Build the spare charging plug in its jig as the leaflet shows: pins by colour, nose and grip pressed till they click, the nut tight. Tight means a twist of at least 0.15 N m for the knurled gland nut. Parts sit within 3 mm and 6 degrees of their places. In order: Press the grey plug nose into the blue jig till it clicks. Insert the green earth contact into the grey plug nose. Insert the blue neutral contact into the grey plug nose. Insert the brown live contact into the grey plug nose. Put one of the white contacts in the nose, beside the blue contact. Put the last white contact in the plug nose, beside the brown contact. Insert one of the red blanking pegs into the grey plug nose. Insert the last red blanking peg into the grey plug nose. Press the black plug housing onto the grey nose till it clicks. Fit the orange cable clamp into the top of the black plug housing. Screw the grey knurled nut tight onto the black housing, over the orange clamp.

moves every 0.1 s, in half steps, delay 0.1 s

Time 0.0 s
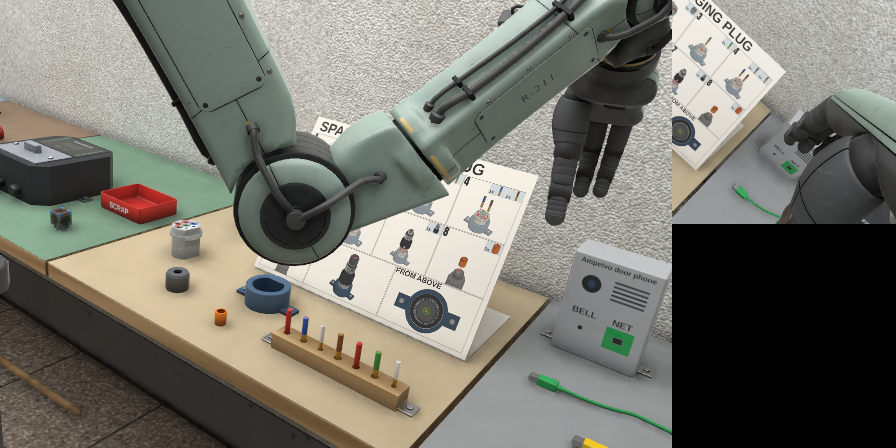C521 R573549416500600500542500591115t519487648i527625649m505626650r484626645e499547380

hold
Rm500498500
Ri497500500m500477498r500488501
Ri495500500m501448482r500451492
Ri493500499m502435455r502429465
Rm502452449r503439437
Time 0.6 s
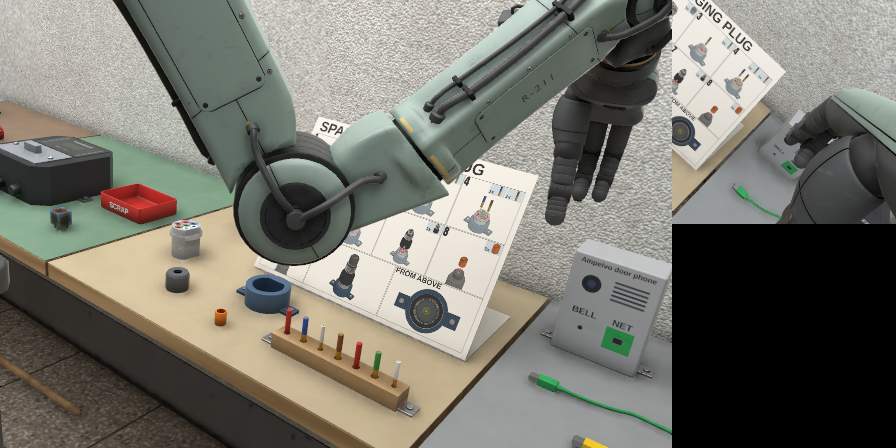C521 R573549416500600500542500591092t519487648i523624649m506574632r483578637e499547380

Rm502478463r503470444
Rm501495485r501494468
Rm501498492
Ri499500500m500500494
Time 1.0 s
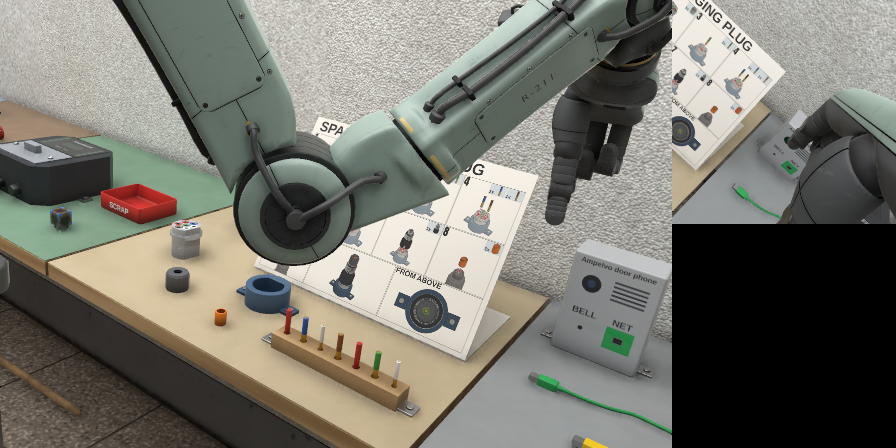C521 R573549416500600500542500591080t520487647i520621650m508553594r486548581e499547380

R488502508500502500500t500503501i500497500
R472508520500504500500t500507501i500494500
R453514536500508500500t500510501i500491500
R436518551500512500500t500511501i500491500
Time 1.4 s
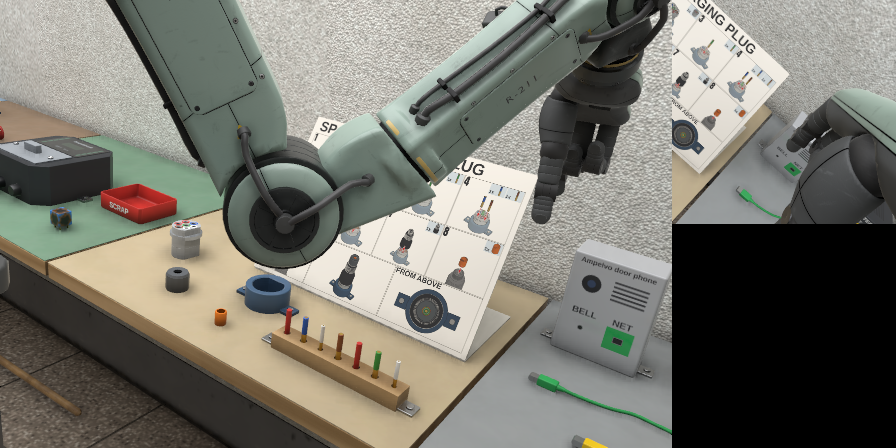C521 R567551421500600500545500589070t520494649i520614650m508553590r486549580e493549382

R424520559500514500500t500511500i500495500
R417522563500516500500t500510500i500496500
R416524566500516500500t500503500i500496500
R416524566500514500500t500503500
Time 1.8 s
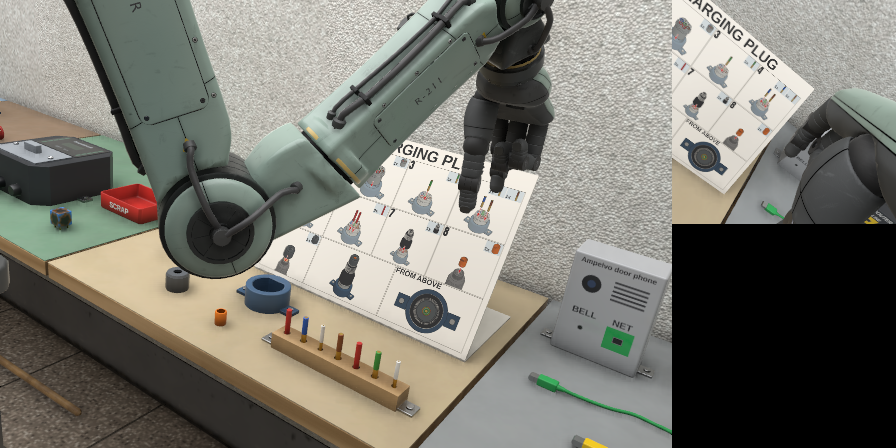C521 R550556435500600500556500583055t520505649i520607650m508553590r486548580e477556385

R416524566500514500500t500503500i500496500r500500499
R416524566503516501500t500516500i501486500m500500497r500500497
R418524565503516501500t500500499i499500500m500499500r500500499
R419522562500514500500t500498500i500503500r500500501
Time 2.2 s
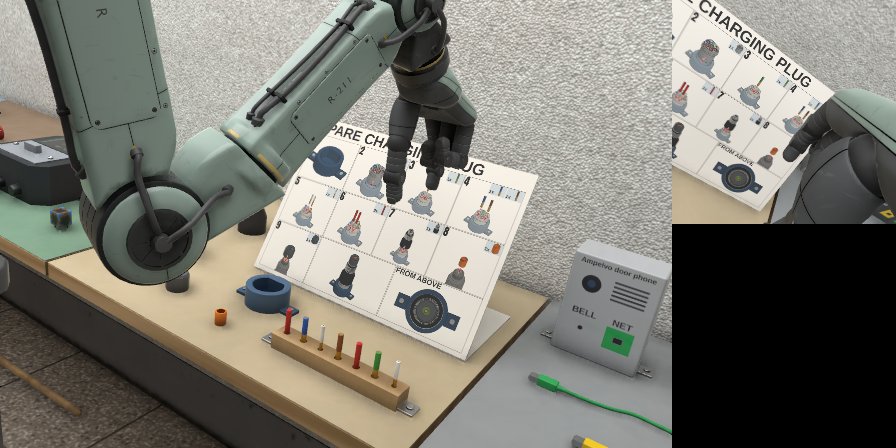C521 R531561449500600500565500576041t520514649i520597650m508553588r486549578e462559384

R421522561500514500500m500500502
R423522560503514501500
R424522559503514501500i500501500
R426520559500514500500
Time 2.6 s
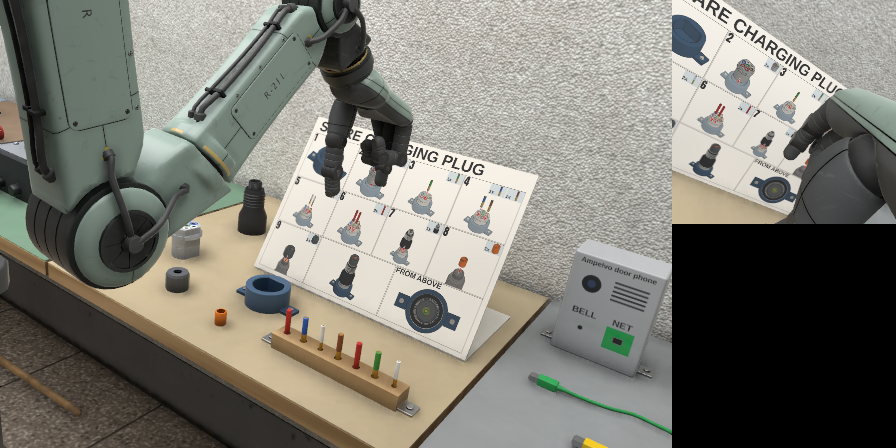C521 R514566463500600500574500568052t520507649i520604650m508552590r486549580e454560383

R424522559500512500500
R421522561501512502500
R421522561501514502500
R420522564501516502500
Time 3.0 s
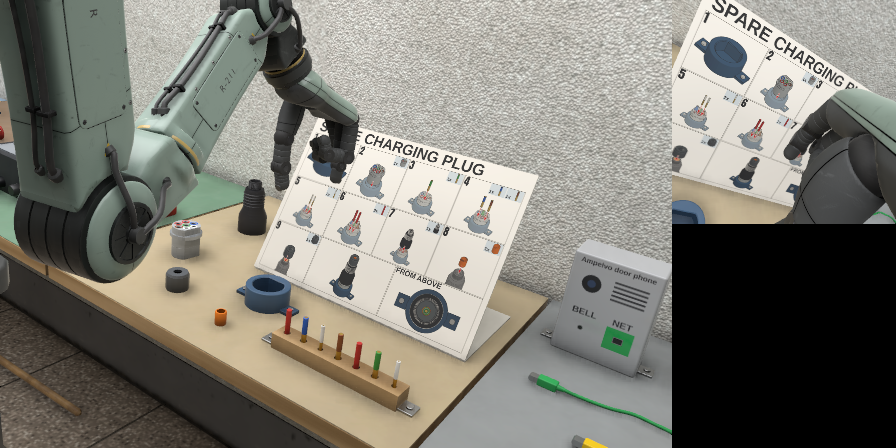C521 R497571476501600500580500559052t520507649i520605650m508553590r486549580e452559386

R419524567501516502500
R416524566501514502500
R416522566500514500500
R416522566500514500500
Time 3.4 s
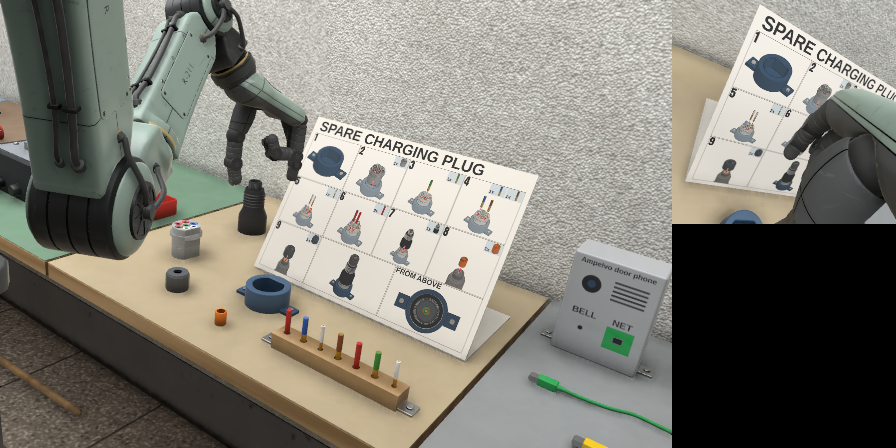C521 R479576490501600499587500549052t520507649i520605650m508553590r486549580e450558396

R416524566501516502500
R418524565501516502500
R418522565501514502500
R423520560501512502500
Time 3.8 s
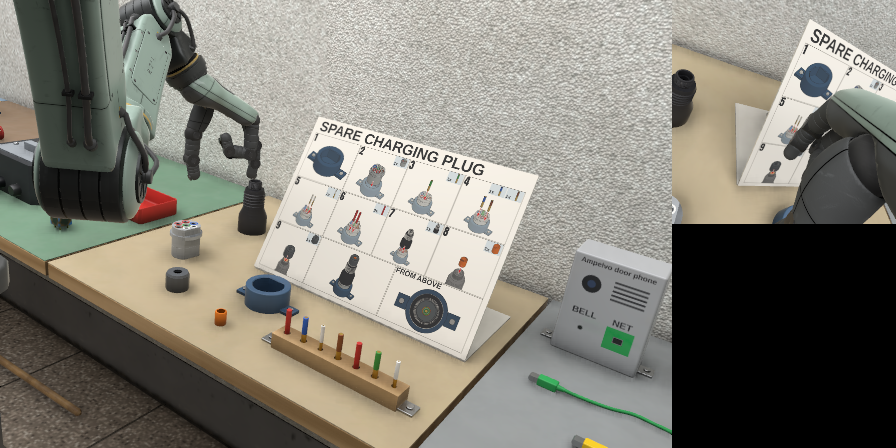C521 R460581505500600499592500538052t520507649i520605650m508553590r486549580e444554410

R431518554503512501500
R447514542503510501500
R465510528501506502500
R484504512
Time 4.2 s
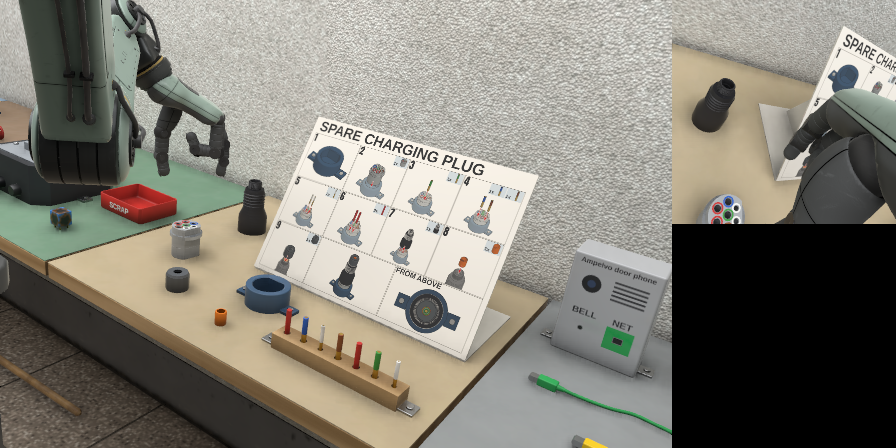C521 R448585515501600500595500531052t520507649i520605650m508553590r486549580e438549420

hold
R501500497500500500500
hold
hold
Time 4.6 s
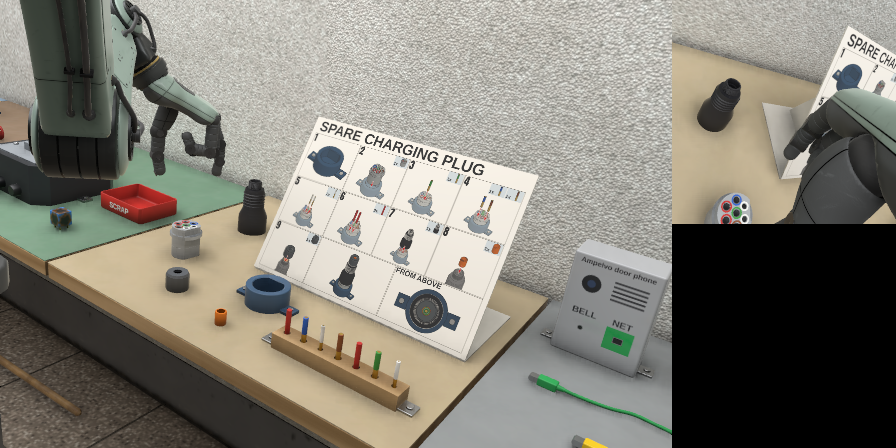C521 R447585515500600500595500531052t520507649i520605650m508553590r486549580e438549420

R501510502e500510500
R501526502e500526500
R500540500e500538500
R500548500e501542497
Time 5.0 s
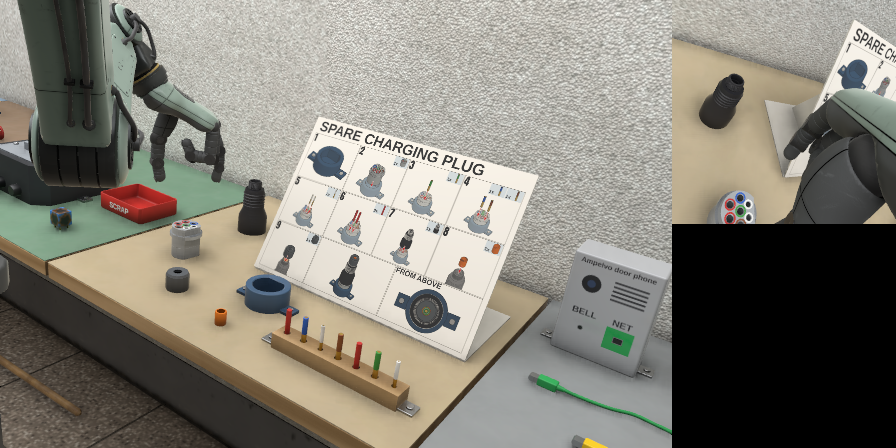C521 R448590515500600500595500531052t520507649i520605650m508553590r486549580e438554420

R500550500e501542497
R500542500e502542499
R500540500e500542500
R500536500e500542500
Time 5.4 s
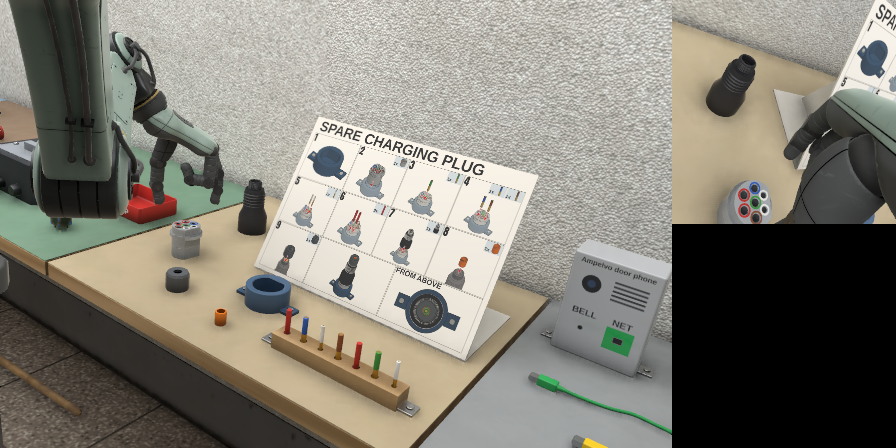C521 R447601515500600500595500531052t520507649i520605650m508553590r486549580e438563420

R500524500e499536503
hold
hold
hold
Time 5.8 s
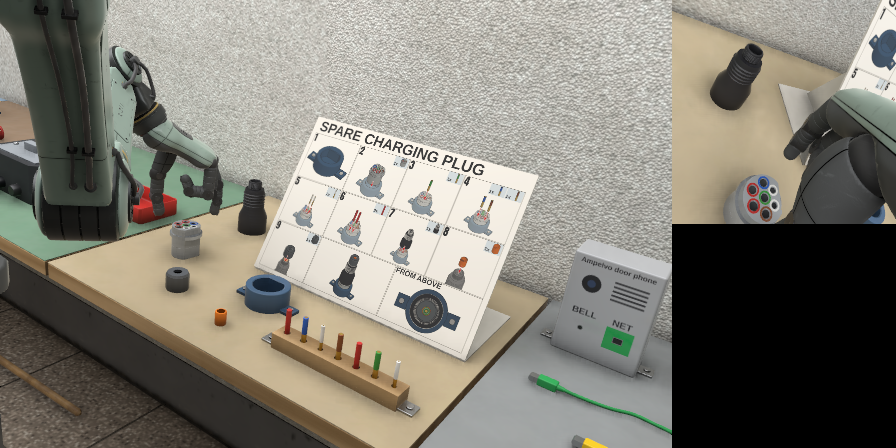C521 R447603515500600500595500531052t520507649i520605650m508553590r486549580e438568420

hold
hold
R502514499500508500500t500501500i500499500
R501526497501516502500t500504500i500496500
R501528497501514502500
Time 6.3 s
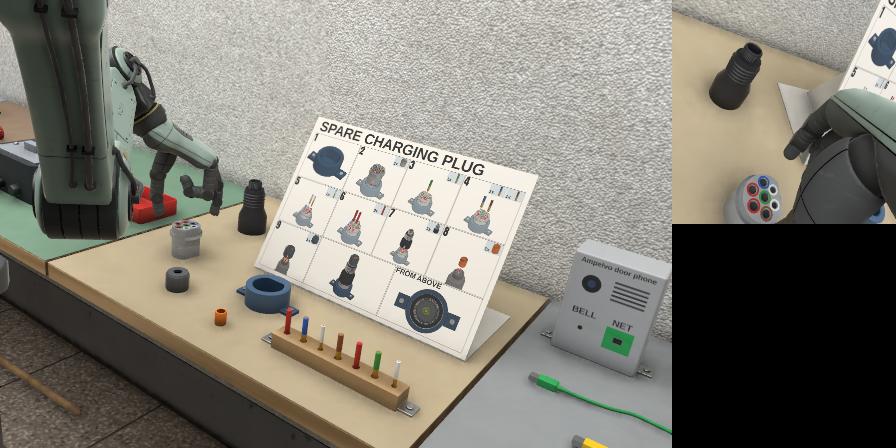C521 R448606515500600500596500527052t520508649i520604650m508553590r486549580e438567421

R502526499i500496500
R500522500500502500500t500503500i500496500
R500516500t500503500i500496500
R500508500t500503500i500496500
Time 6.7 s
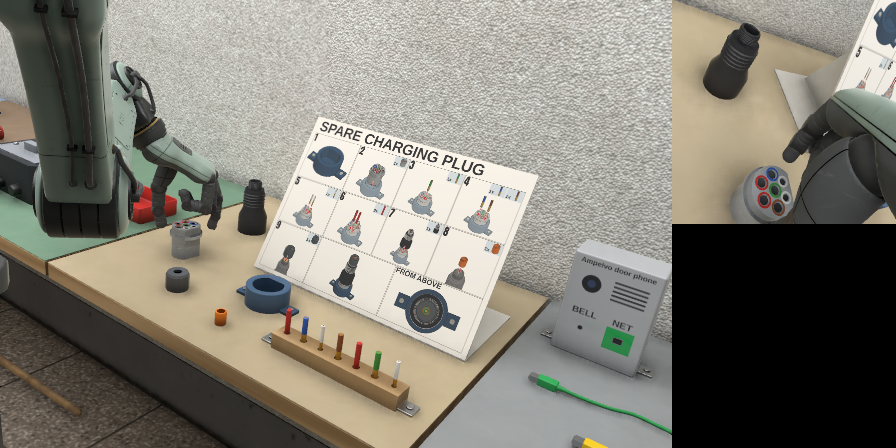C521 R448611515500600500598500522044t520512649i520598650m508553590r486549580e438567421

Rt500504500i500495500
Rt500504500i500495500
Rt500504500i500495500
Rt500504500i500495500
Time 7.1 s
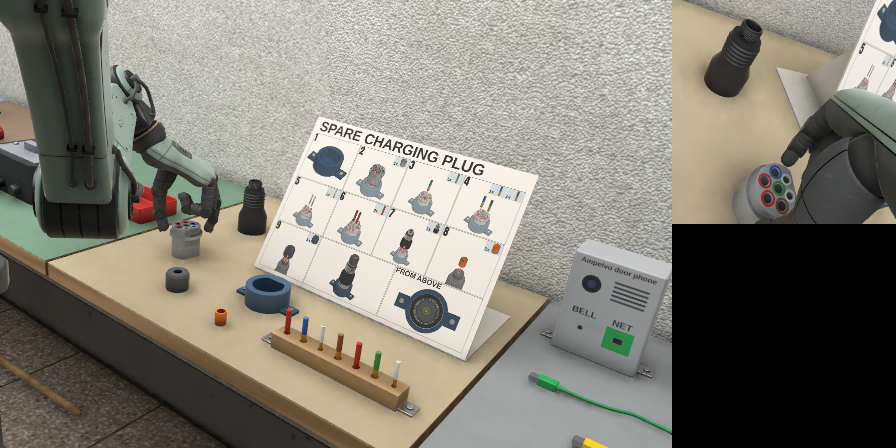C521 R448612515500600500598500522038t520516649i520593650m508553590r486549580e438567421

Rt500504500i500495500
Rt500504500i500494500
Rt500504500i500494500
Rt500505500i500499500
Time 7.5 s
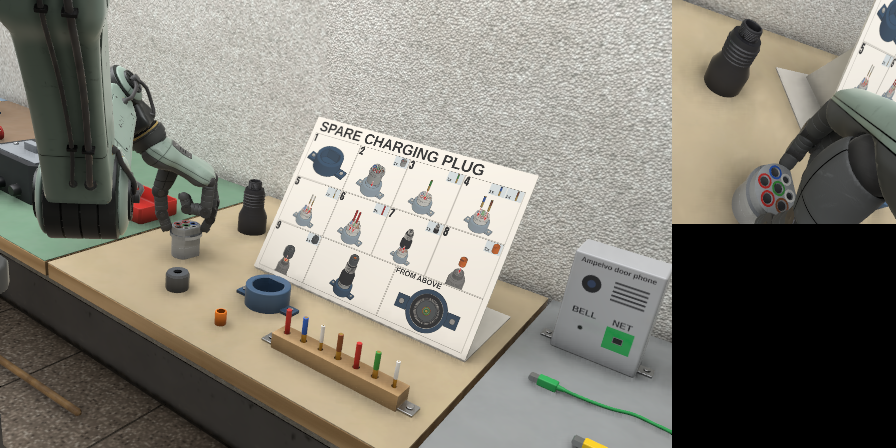C521 R448612515500600500598500522030t519520649i520588651m508553590r486549580e438567421

Rt500508498i500491498m500500499r500500499
Rt502525494i503475493m500500496r500500497
Rt503539488i506460486r500500496
R500496500t504543486i507458484m500500496
R501480497t504544486i508457483m500500496r500500497
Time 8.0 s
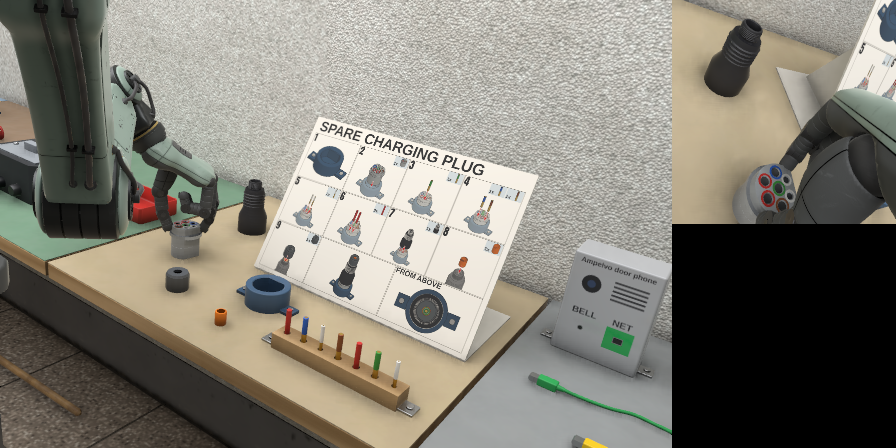C521 R448612515500600500598500522027t520523648i519586650m508553586r486549577e438567421

R505462496500498500500m500500496r500500497
R513458489500492500500t505543486m500500496r500500497
R522464480500486500500m500500496r500501497
R522476480500476500500m500500496r500501497
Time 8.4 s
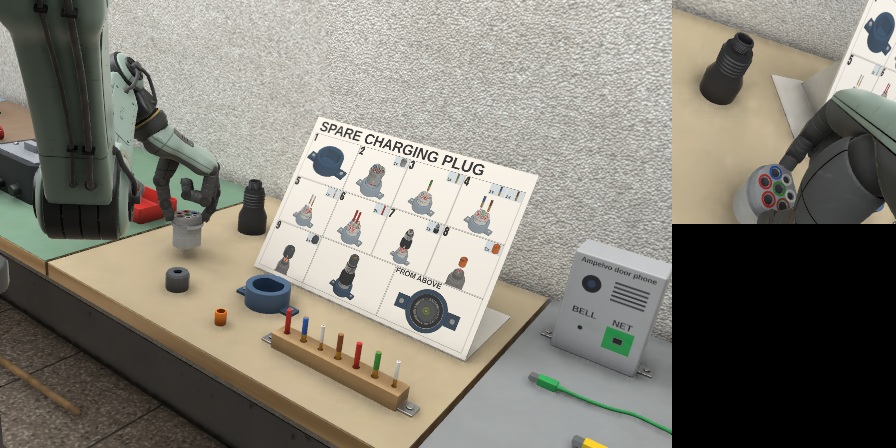C521 R450604513500600500596500526027t518523649i520586650m508553582r486549573e439569418

R520488481500468500500
R523494478500464500500m500500497r500501497
R528496475500464500500
R531496473500464500500t506544485m500501498r500501497
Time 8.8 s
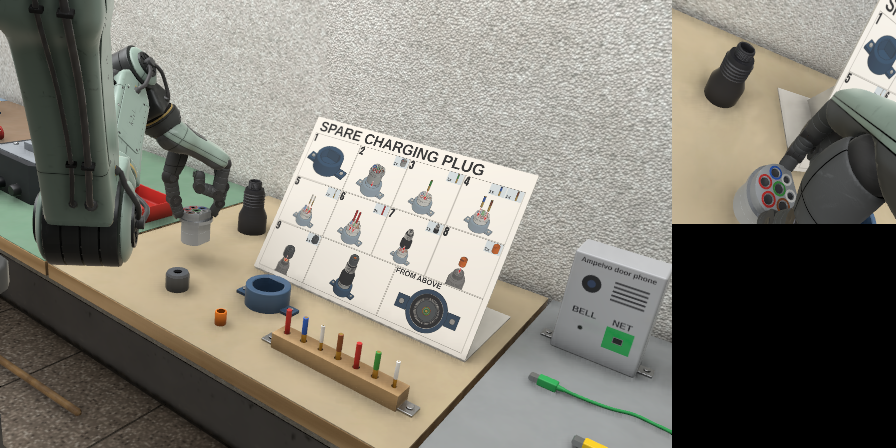C521 R454601508499600500587501549027t519523649i520586650m508553577r486550570e444573408

R531494472500464500500
R530494470500466500500
R531494472500466500500
R531494472502464499500
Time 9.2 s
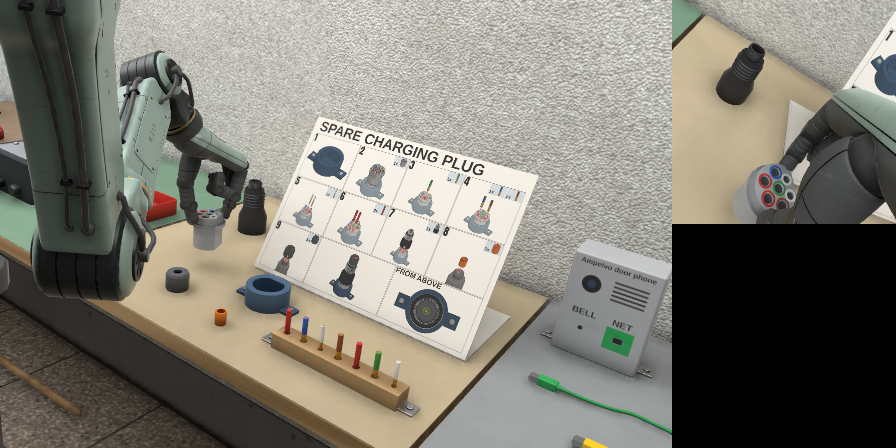C521 R461600502499600500571501571027t519523648i519586650m508554576r486551568e448576397

R531494472502464499500
R531496472500466500500
R531494472500466500500
R531494472500464500500
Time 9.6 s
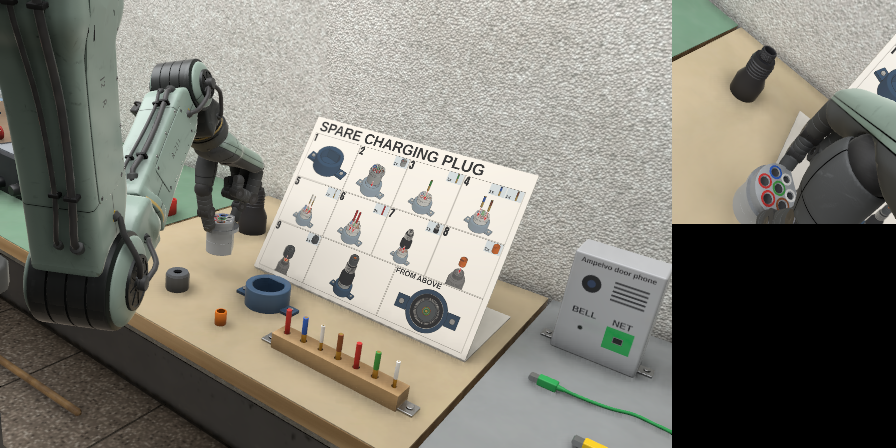C521 R468599496499600500549500587027t519523648i519586650m508554576r486551568e450578388

R531494473500464500500
R531496472500466500500
R531494472500466500500
R531494472500464500500
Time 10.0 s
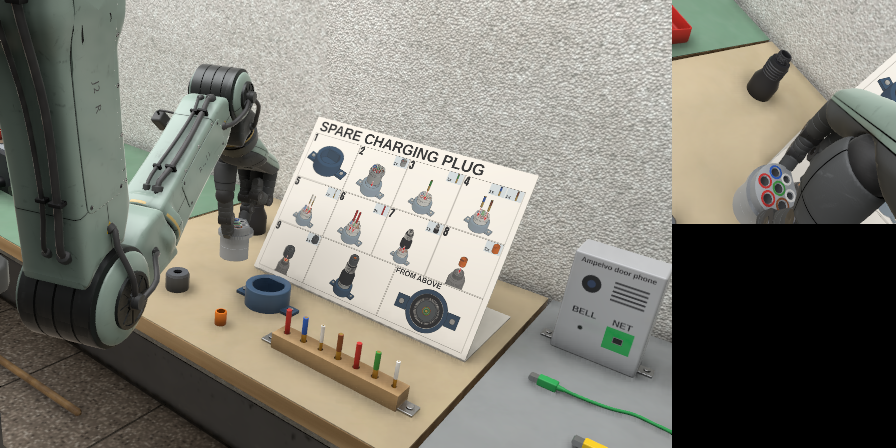C521 R475598490499600501523500597027t519523648i519586650m508554576r486551568e451578384

R531494472500464500500
R531494472500464500500
R531494472500464500500
R531496473498466501500
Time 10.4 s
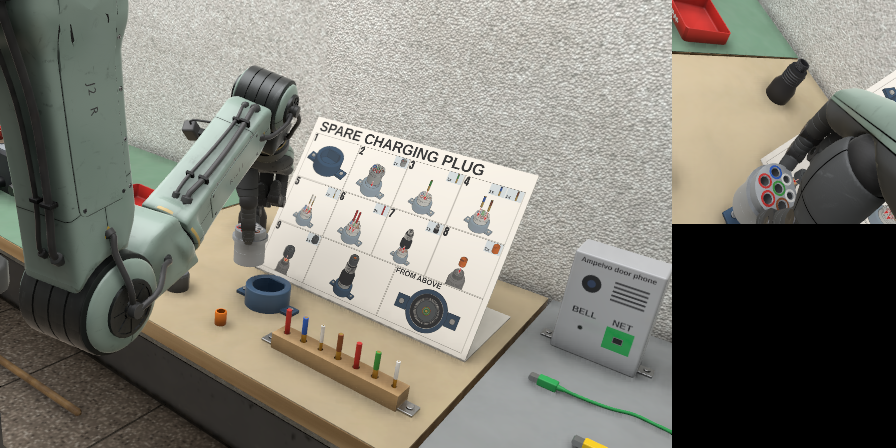C521 R482597483499600501495499600027t519523648i519586650m508554576r486551568e454578384

R530496474498466501500
R522496480499468498500
R514500487499472498500
R513510489498484501500
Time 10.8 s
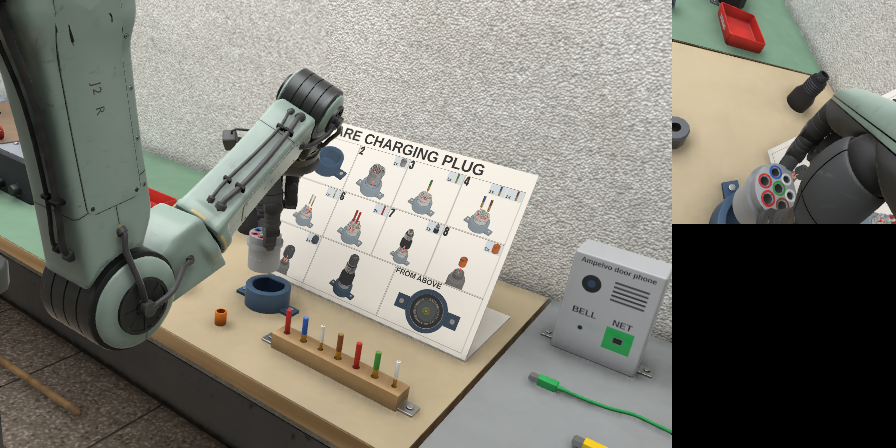C521 R487596478500600501471499596027t519523648i519586650m508554576r486551568e458578388

R513520489498494501500
R507516492
hold
hold
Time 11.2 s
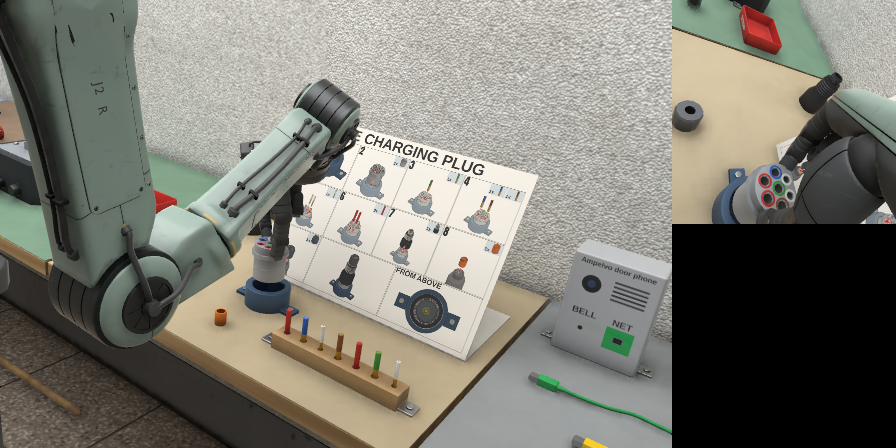C521 R489599476499600500465499594027t520523648i519586650m508554576r486551568e458578387

hold
R501502502
R503504505498502501500
R502506508499502503500
R502506508
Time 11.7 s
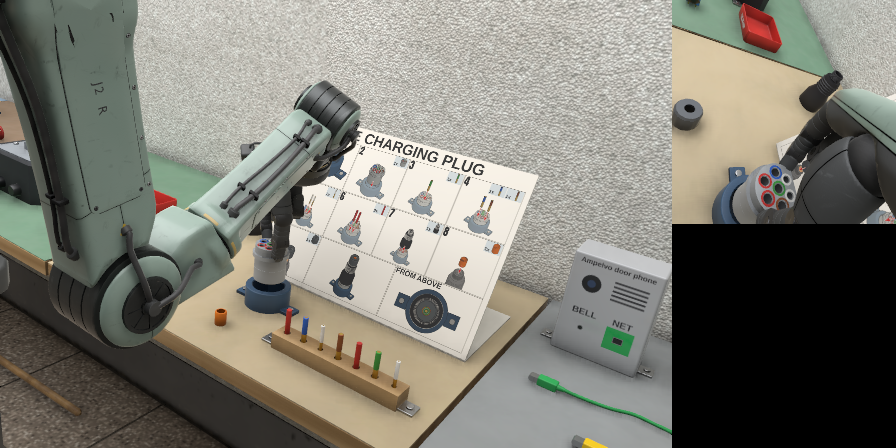C521 R489600477498600500466500594027t520523648i519586650m508554576r486551568e458578388

R500508504
R500510500
R499510498
R500510500
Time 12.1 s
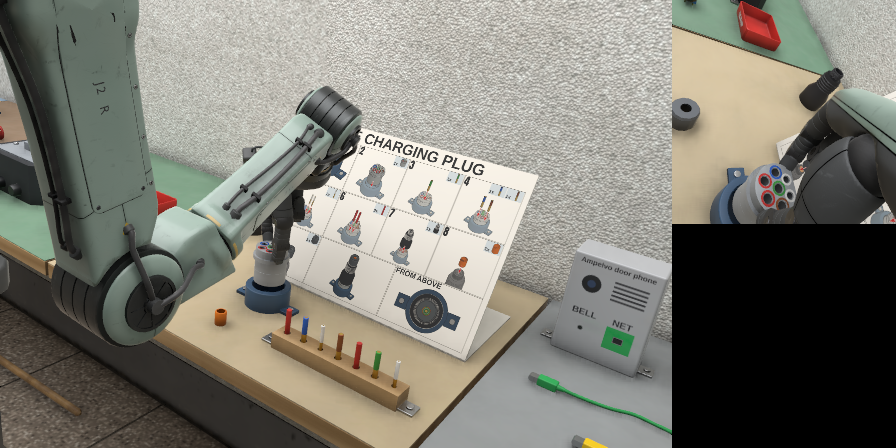C521 R489602478498600500466500594027t520523648i519586650m508554576r486551568e458578387

R500510500
R500510500
R500510500
R500510500
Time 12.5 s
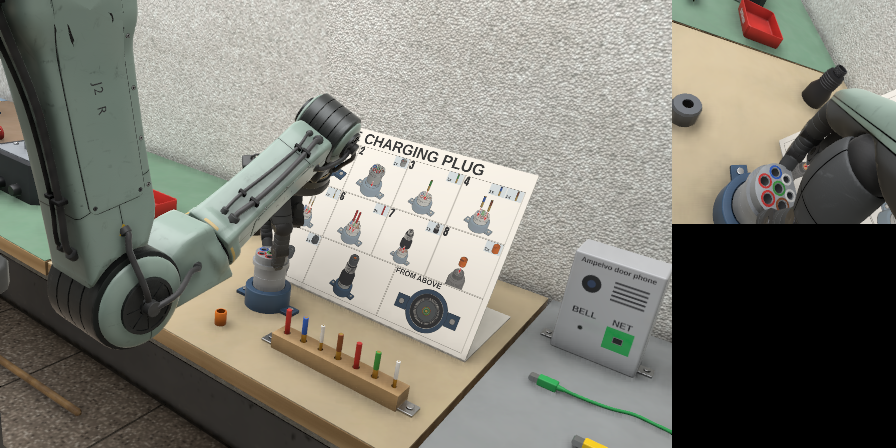C521 R489604478498600500466500594027t520523648i519586650m508554576r486551568e457578387

R500510500
R500508500
R500508500
R500510500
